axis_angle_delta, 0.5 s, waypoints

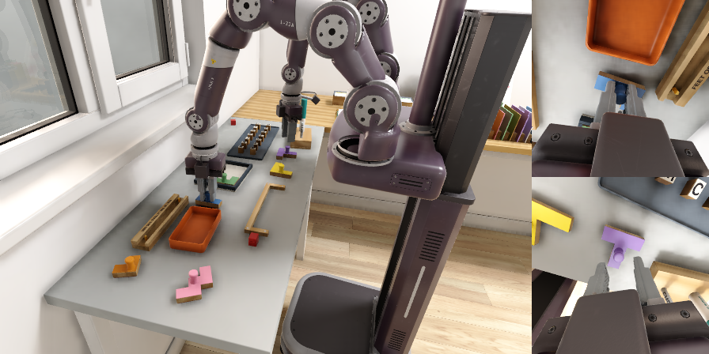R 328 -181 80, 0 0 -100, 63 -78 0, 37. L 440 211 37, 0 0 -100, 97 23 0, 16. Base. Camera 53 854 518, 28 -82 -50, -94 -34 3

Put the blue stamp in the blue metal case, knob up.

right position: 0.0 0.0 0.0
left position: 1.6 -4.0 7.1; rotation: 0.00 -0.02 -1.00 23.4; gripper: 0.0
base: 0.0 0.0 0.0
